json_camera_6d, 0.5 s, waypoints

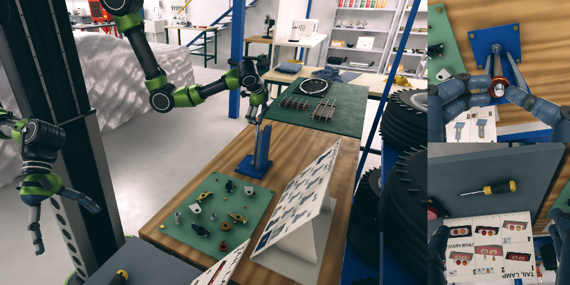R -358 206 649, 49 86 16, 50 -43 75, 126, tips 0 -75 146, 12 74 147, -12 74 147. L 188 -84 1111, 7 87 48, 69 -39 61, 15, tips 0 16 129, 12 -17 131, -12 -16 131. Base. Camera 1581, 1 -87 -49
{"right": {"position": [-0.358, 0.206, 0.649], "rotation": [-0.711, 0.291, 0.640, 0.503, -0.425, 0.752], "gripper": 0.126, "thumb": [0.000, -0.075, 0.146], "index": [0.012, 0.074, 0.147], "middle": [-0.012, 0.074, 0.147]}, "left": {"position": [0.188, -0.084, 1.111], "rotation": [-0.720, -0.292, 0.630, 0.691, -0.388, 0.610], "gripper": 0.015, "thumb": [0.000, 0.016, 0.129], "index": [0.012, -0.017, 0.131], "middle": [-0.012, -0.016, 0.131]}, "base": [0.000, 0.000, 0.000]}

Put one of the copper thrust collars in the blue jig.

{"right": {"position": [-0.358, 0.206, 0.650], "rotation": [-0.711, 0.291, 0.641, 0.503, -0.426, 0.752], "gripper": 0.126, "thumb": [0.000, -0.075, 0.146], "index": [0.012, 0.074, 0.147], "middle": [-0.012, 0.074, 0.147]}, "left": {"position": [0.186, 0.016, 1.167], "rotation": [-0.683, -0.039, 0.729, 0.682, -0.390, 0.618], "gripper": 0.001, "thumb": [0.000, 0.012, 0.127], "index": [0.012, -0.013, 0.129], "middle": [-0.012, -0.013, 0.129]}, "base": [0.000, 0.000, 0.000]}
